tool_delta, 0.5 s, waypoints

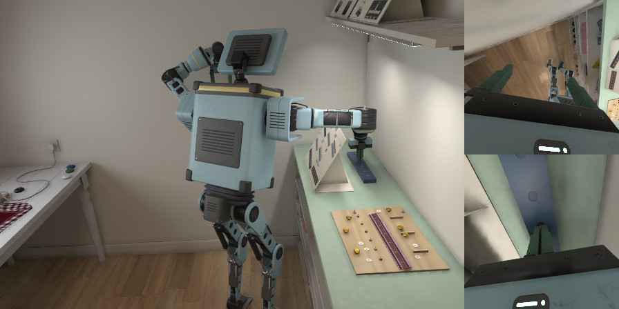R 603 830 1815, 0 100 -1, 100 0 -7, 2. L -101 421 2124, 0 100 1, 83 0 -56, 110. Base. Camera 1670, -4 37 93, 100 10 0

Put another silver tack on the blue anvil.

R500500504501501500498 L500501500499500500500 B500500500
